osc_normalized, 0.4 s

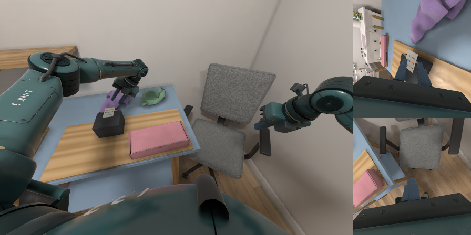R 457 -215 180, 36 21 -91, 6 -98 -21, 0. L 549 422 138, -28 64 -72, 30 -65 -70, 26. Base. Camera 109 17 513, 70 15 -70, 20 -98 0

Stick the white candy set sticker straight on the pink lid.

[0.000, 0.000, 0.000, 0.000, 0.000, 0.000, 0.99, -0.019, 0.091, -0.223, 0.000, 0.000, -0.014, 0.58, 0.000, 0.000, 0.000]
